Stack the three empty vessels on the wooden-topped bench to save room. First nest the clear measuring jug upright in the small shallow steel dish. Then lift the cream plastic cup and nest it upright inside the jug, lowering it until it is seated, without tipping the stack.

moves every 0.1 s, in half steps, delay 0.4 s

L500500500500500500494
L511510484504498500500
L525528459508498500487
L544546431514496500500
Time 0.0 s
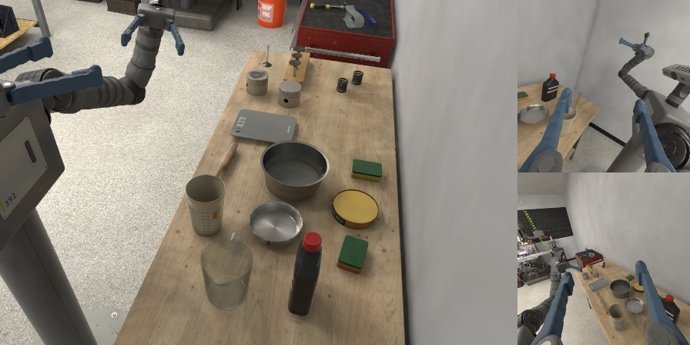C543 R433586405564507576576498436124e407645304 L442628502511507401403480488124e404701564

L555556414518494501484
L561562406520494501500
L561564404522492501493
L563566402522492501500
L563566402522492499492e530472501
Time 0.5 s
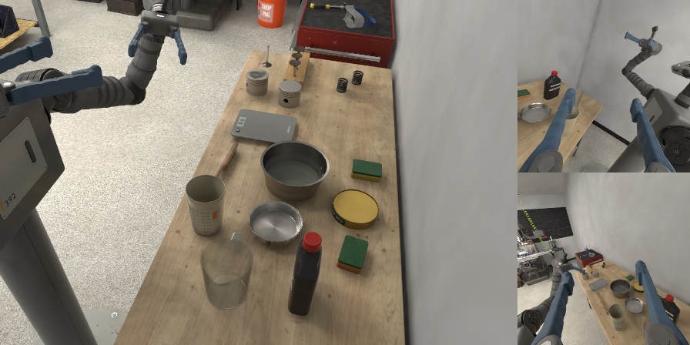C543 R433586405564507576576498436124e407645304 L447633494512512401403481486107e404701564

L563566402520492499500
L565566402520492499493
L563566402520492501500
L563566402522492501493e567476468
L565566402522492501500
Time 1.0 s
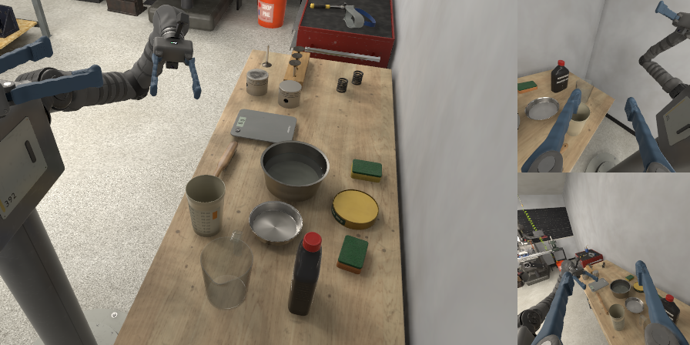C543 R433586405564507576576498435124e407645304 L460647474516528405404483479090e408696565

L565564402520492499493
L565564402520492499500
L563564402520492499493
L563564402522492501500
L563566402522492501493
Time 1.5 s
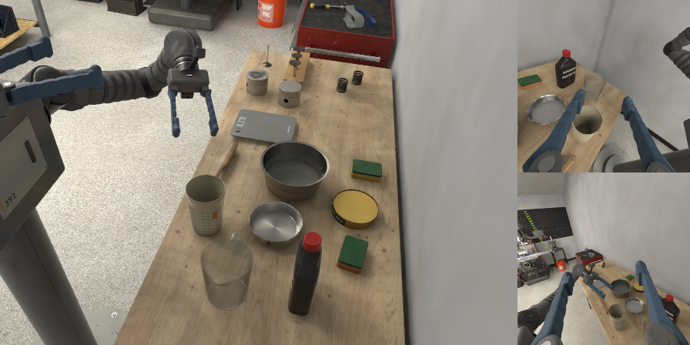C543 R433586405565507576576498435124e407645304 L473661453520542412405486472072e420690560

L565564402522492499500
L565566402522490499493
L565564402522492499500
L563564402522492499494
L561560408520492499500e549492400
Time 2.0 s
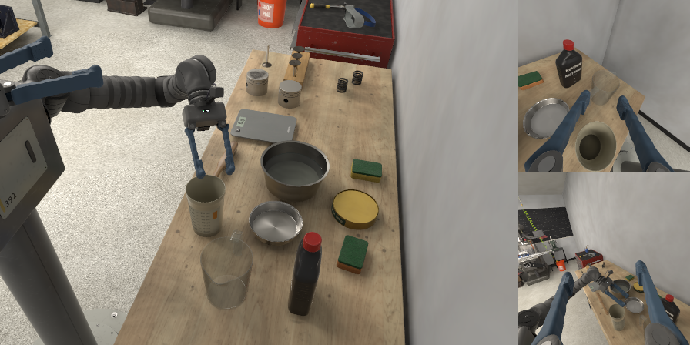C543 R433586405565507576576498435124e407645304 L487675432524555420407491466055e437689545

L555556414518492499497
L546548427516492501500
L538538443512494500500
L525524463508496500500
hold
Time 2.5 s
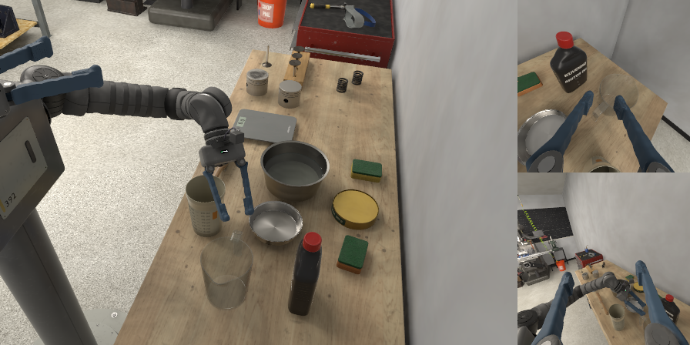C543 R433586405565507576576498435124e407645304 L500688412528567431408497460040e450686525

hold
hold
L502504498500500498496
L502520494
L504538490500500498492
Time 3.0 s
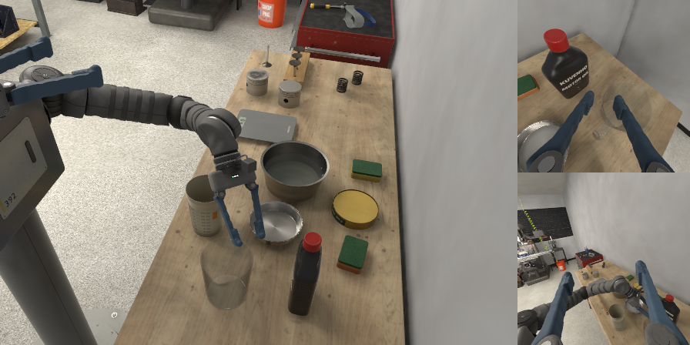C543 R433586405564507576576498436124e407645304 L506694402529572437410499457040e455685512

L504552486
L504556486
L502548488
L502538490
L502524494
hold
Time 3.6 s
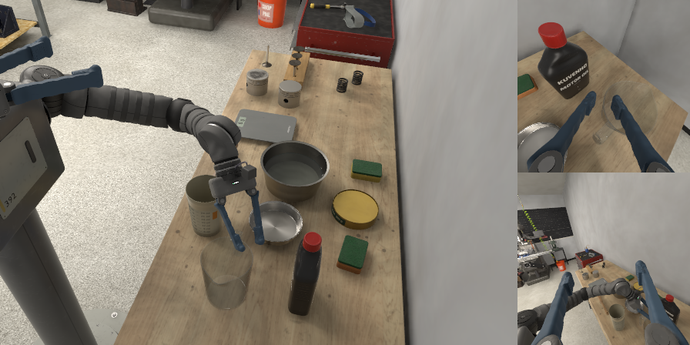C543 R433586405564507576576498436124e407645304 L507699401530571437410500457032e454687511

hold
L500500500500500500468
hold
hold
hold
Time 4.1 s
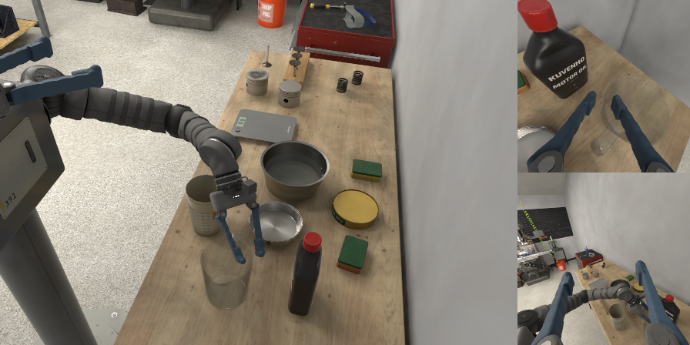C543 R433586405564507576576498436124e407645304 L507707399530571437410500457032e453691510

hold
hold
hold
hold
L500476500500500502500
L500448504498498506500
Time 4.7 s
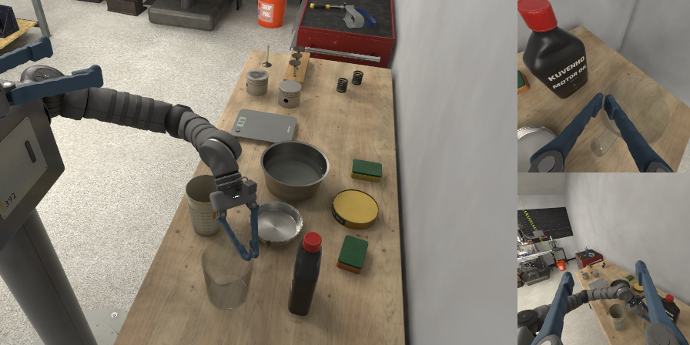C543 R433586405564507576576498436124e407645304 L507707399530571437410500457002e453691510

L505416516496494510500
L513404532496488512500
L526416563496478510500e505460528
L537438589496470508500
L545468609498462504500
L552488620498458502500
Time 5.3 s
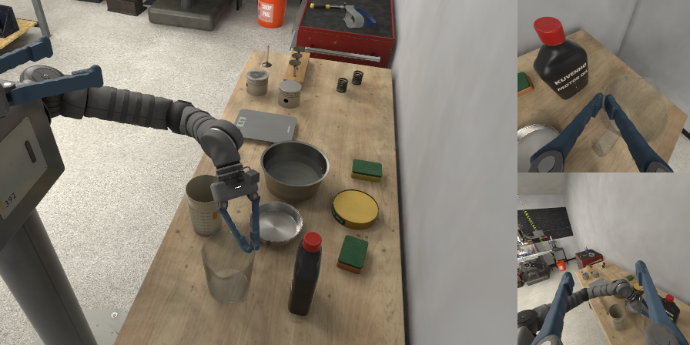C543 R433586405564507576576498436124e407645304 L508698400529571436410497456002e455687510

L552500620500458500500
L552504622500458500500
L550506622500458500500
L550508622500456500500e472504555
L546510618500458500500
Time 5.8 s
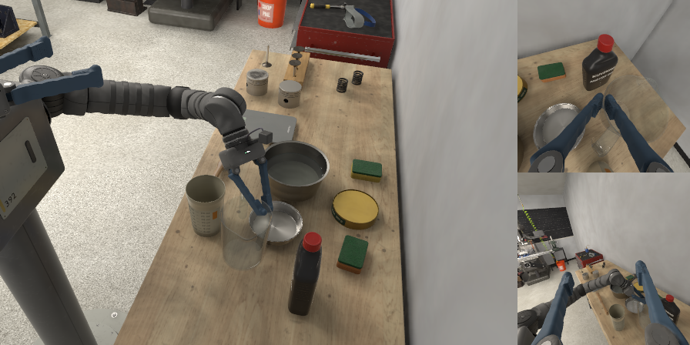C543 R433586405564507576576498436124e407645304 L516688421541571443424492435002e454682520

L543510609500460500500
L535510593500466500500
L528508573500472500500
L519504545
hold
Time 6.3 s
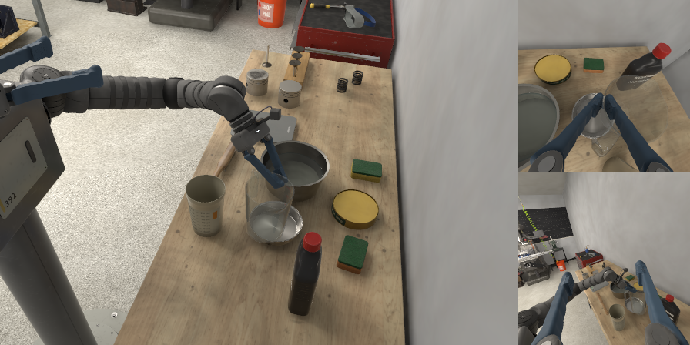C543 R433586405564507576576498436124e407645304 L527690446557571458447492415002e448682533

hold
hold
hold
L498524498504500500500
L498550498508500500500e496502506
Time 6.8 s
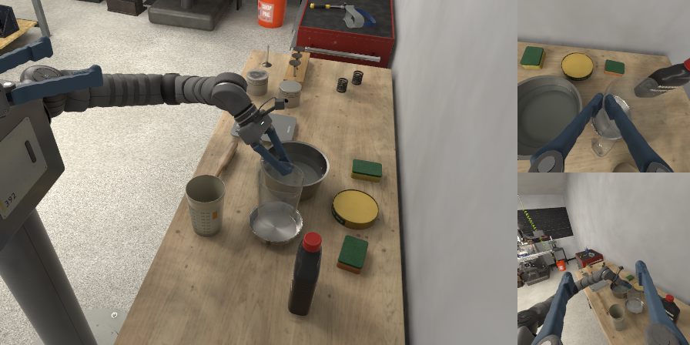C543 R433586405564507576576498436124e407645304 L532691458562571467461492408002e445682538

L498566498510500500500e494506508
L498560500e492508508
L498542500504500500500
L498528500502500500520
hold
hold
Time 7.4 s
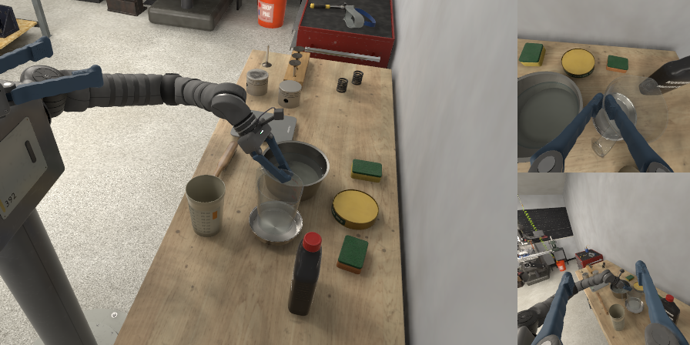C543 R433586405564507576576498436124e407645304 L532699458563572471461497408002e444682539

hold
L500504500
hold
hold
hold
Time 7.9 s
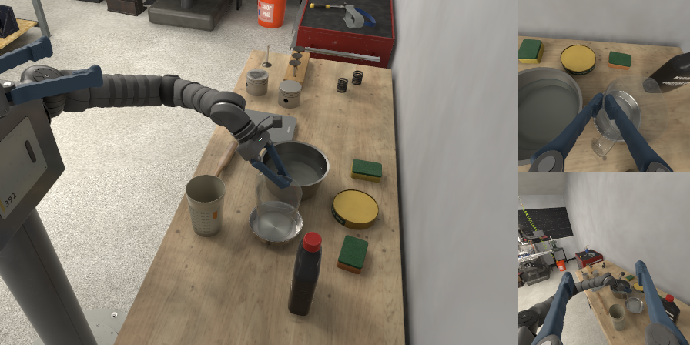C543 R433586405564507576576498436124e407645304 L531703458563572472461498408006e443684539

L496470502
L488440504500500500505
L472414499500496500500
L452412490500494500507
L427432474500488500500e512438506
L407458461502484500503e512426506
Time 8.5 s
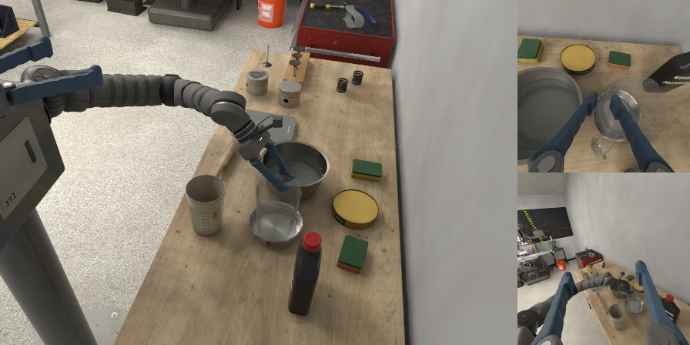C543 R433586405564507576576498436124e407645304 L531702458563573472461498408026e443683539

L393482453502480502500e514414500
L390492450502480502500e516408491
L388498450502480502500e521404477
L388502450502480502503e523398463
L388506450502480504500e526394447
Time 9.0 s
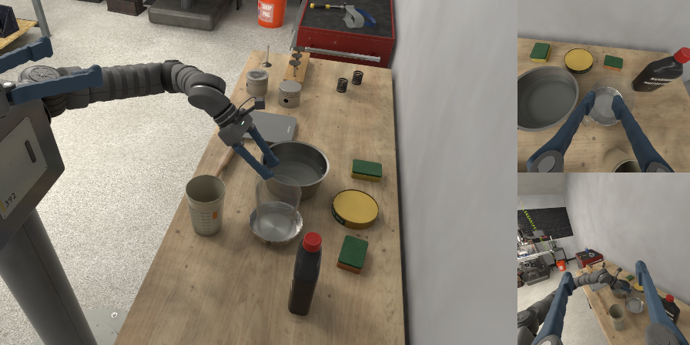C543 R433586405564507576576498436124e407645304 L518687454565572477468498405035e445672541

L392508451502480504500e526390433
L399510457502482504500e522396425
L411510461502484502500e516404422
L429508470502486502500e510420430
L447506476500490502503e504436442
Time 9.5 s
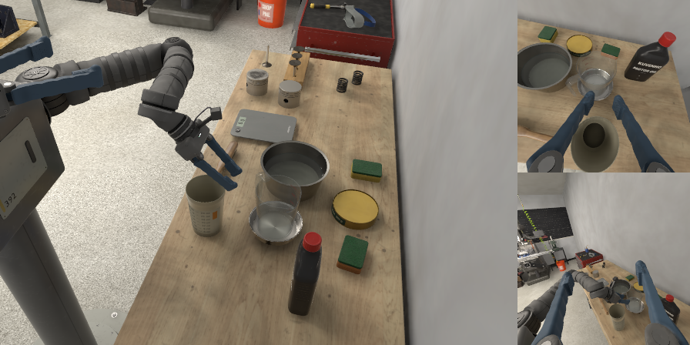C543 R433586405564507576576498436124e407645304 L494687443567573487482499402038e450651535

L468504487
L484502493500496502500
hold
hold
hold
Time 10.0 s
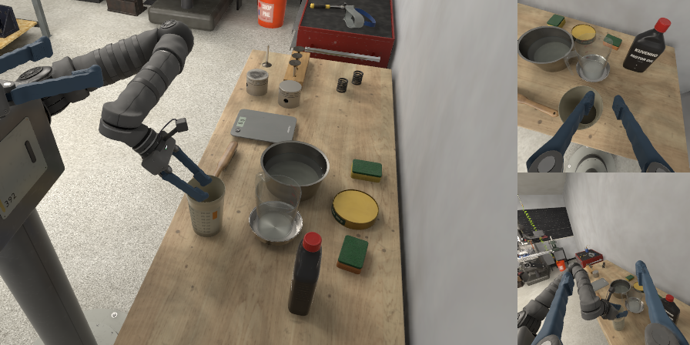C543 R433586405564507576576498436124e407645304 L477689436568573495493500400038e453632520

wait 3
L504518500500502500495e500500500
L508538500500502500491e500500498
L512552500e502500496
L514554498500502500494e502500492
L512546500e504504494
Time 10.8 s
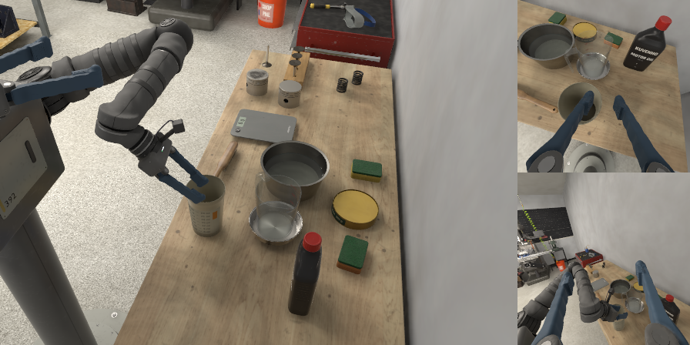C543 R433586405564507576576498436124e407645304 L476689435567574496494500400041e453630518

L508536500
L504522502
hold
hold
L500500500500500500470
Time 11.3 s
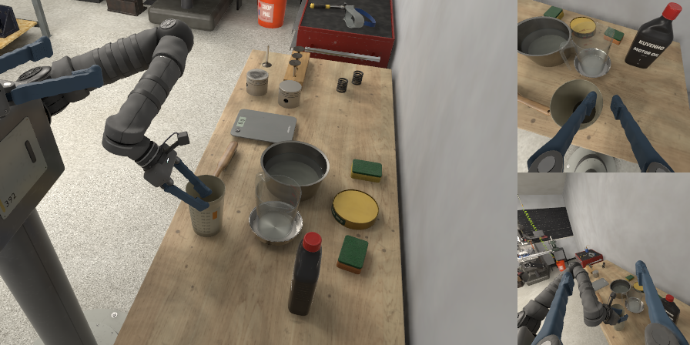C543 R433586405564507576576498436124e407645304 L479698435567574496493500400030e453630517

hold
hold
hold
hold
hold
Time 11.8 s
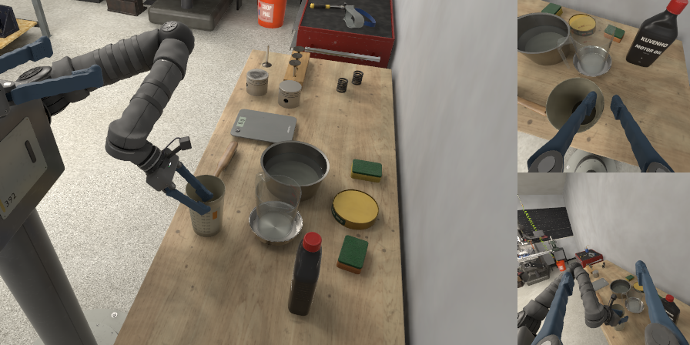C543 R433586405564507576576498436124e407645304 L479701435567574495493500400030e454631517

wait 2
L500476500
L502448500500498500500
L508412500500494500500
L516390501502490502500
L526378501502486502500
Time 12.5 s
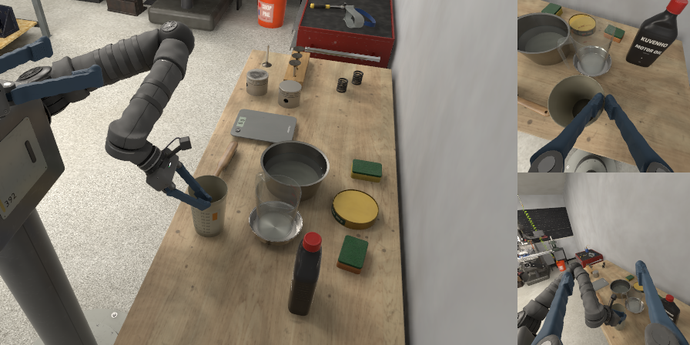C543 R433586405564507576576498436124e407645304 L479701435567574495493500400003e454631517

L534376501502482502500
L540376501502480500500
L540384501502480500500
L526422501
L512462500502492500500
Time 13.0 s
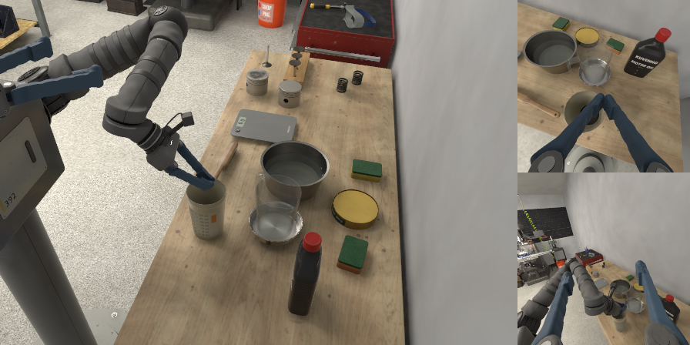C543 R433586405564507576576498436124e407645304 L482681435567574500499501400000e450622518

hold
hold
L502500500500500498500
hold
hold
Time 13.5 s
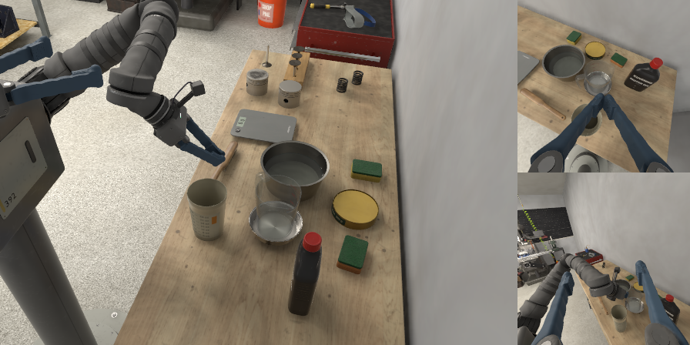C543 R433586405564507576576498436124e407645304 L488663436566575508510502400000e446611514

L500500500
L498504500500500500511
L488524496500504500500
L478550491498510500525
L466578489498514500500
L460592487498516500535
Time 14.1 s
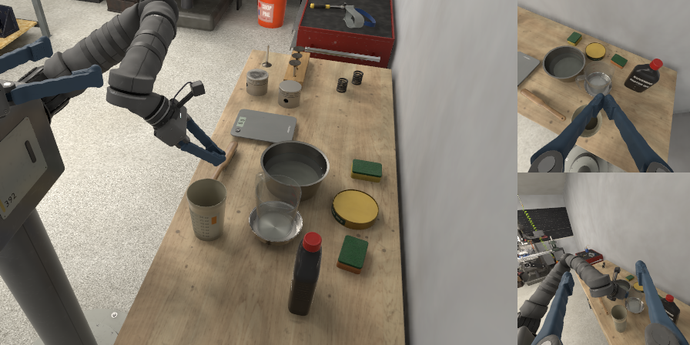C543 R433586405564507576576498436124e407645304 L488663436566574508510502400000e445611514

L458592487498516500500
L462584487498516500540
L470566491498512500500
L476550493498510500500
L486530496
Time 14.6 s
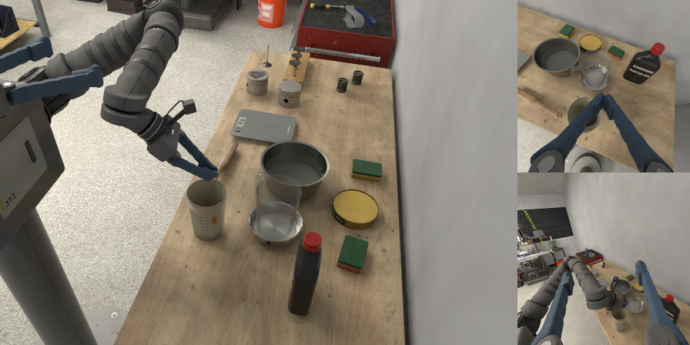C543 R433586405564507576576498436124e407645304 L483676434567574502502501400000e448616515

L492516498
hold
hold
hold
L504518500500500500496
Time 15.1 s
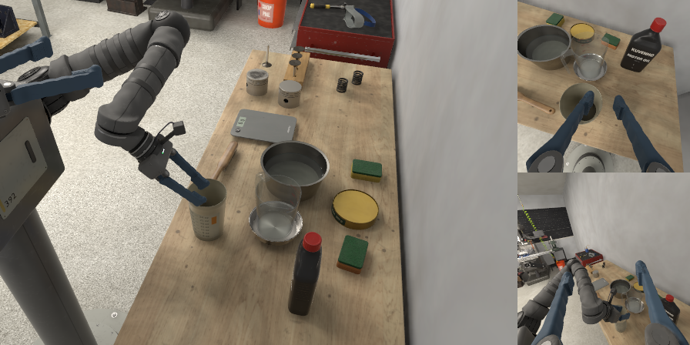C543 R433586405564507576576498436124e407645304 L477688432567574496494500400040e452623514

L510538498500500500492
L514554498
L514556498500500500490
L512548498
L508538500
L506524500
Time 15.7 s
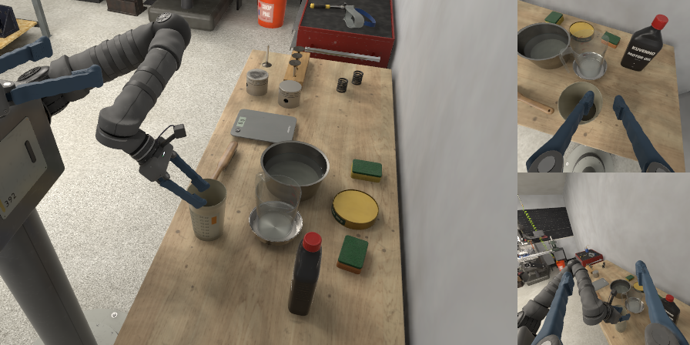C543 R433586405564507576576498436124e407645304 L478691432567574496494500400040e453625514

hold
hold
L500500500500502500470
hold
hold
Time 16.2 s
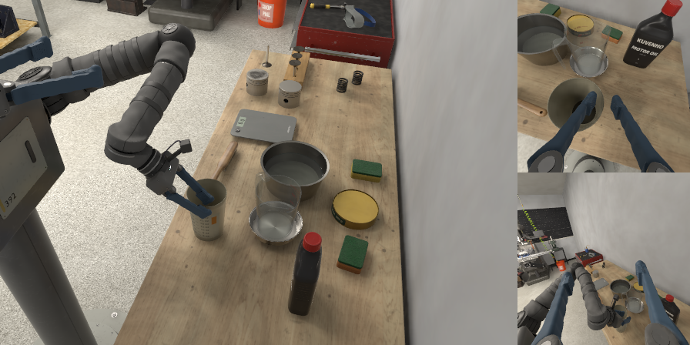C543 R433586405564507576576498436124e407645304 L480700432567574496494500400030e455631513

hold
hold
hold
hold
hold
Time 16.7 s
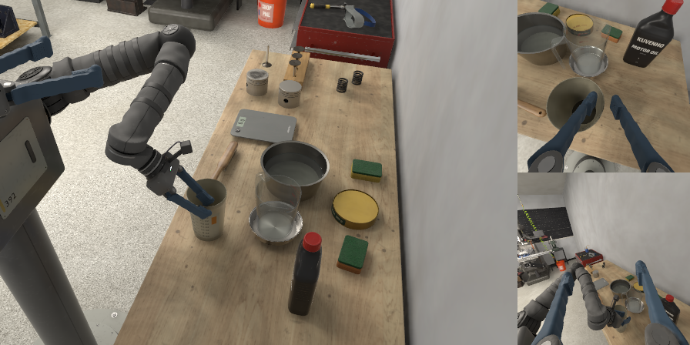C543 R433586405564507576576498436124e407645304 L480701432567574495493500400019e455631513

L502474498500498500500
L502446498
L508410498502494500500
L514392502502492500500
L522378503502486500500
L530374503502482500500
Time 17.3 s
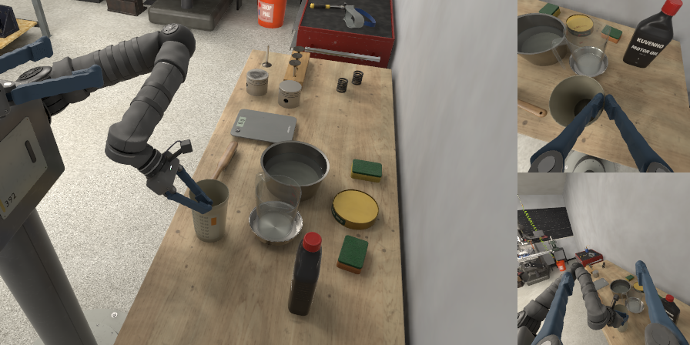C543 R433586405564507576576498436124e407645304 L480699431567574496494500400002e455631513

L534374503504480500500
L542376503504478500500
L558388506504474500500
L578402506504470500500
L600434509504468500500
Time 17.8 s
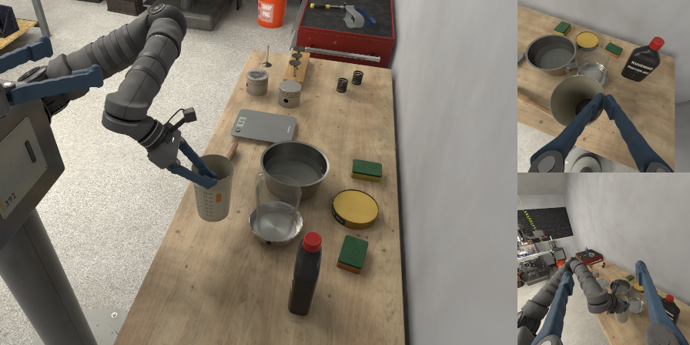C543 R433586405564507576576498436124e407645304 L484675432567574502502501400002e450619513

L616462510504466498500
L626488512504466498500
L628502512506468498500
L624508512506470498500
L616510512504472498500
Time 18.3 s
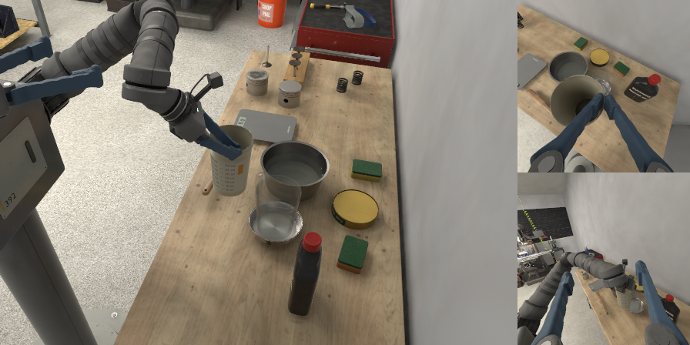C543 R433586405565507576576498435124e407645304 L499654433564575518523504403002e445607505

L600510509504476498500
L580508507504480498500
L548506504
hold
L508502500
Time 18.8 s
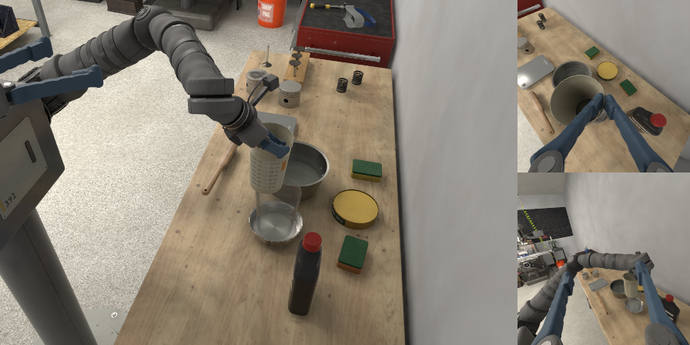C543 R433586405565507576576498435124e407645304 L525654436557575535545508411002e448610488

L502500500500500498500
hold
hold
hold
L500512502498492500500
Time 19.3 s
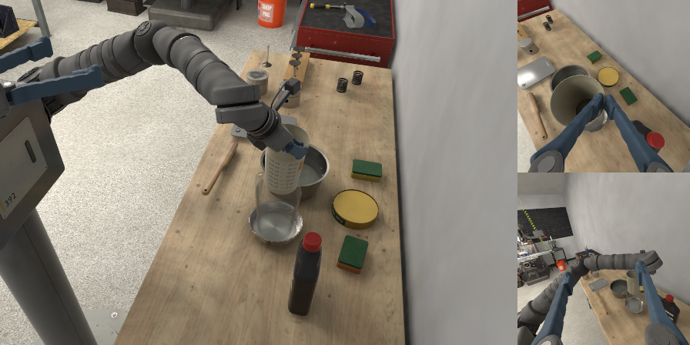C543 R433586405564507576576498436124e407645304 L533655436555574540551509414002e450614478

L498528504498484498500
L496552506498476498500
L496570506498474496500
L498590504498480498500
L498600502
L500608500500496500500
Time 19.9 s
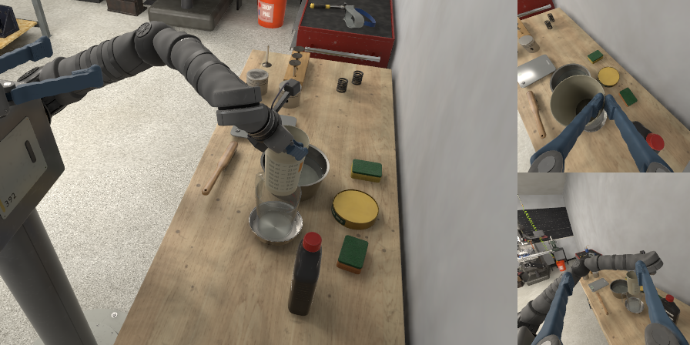C543 R433586405564507576576498436124e407645304 L533657436554574541554507416002e450615478

L500608500
L500600500
L500588500
L500570500
L498554500
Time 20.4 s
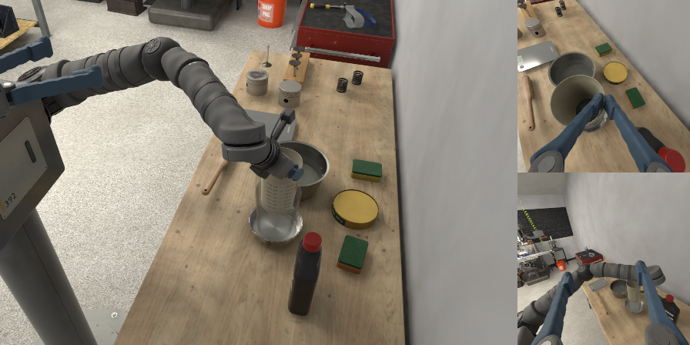C543 R433586405564507576576498436124e407645304 L533675437549573547564506424002e454623476

L500530500
hold
L500502500
hold
hold
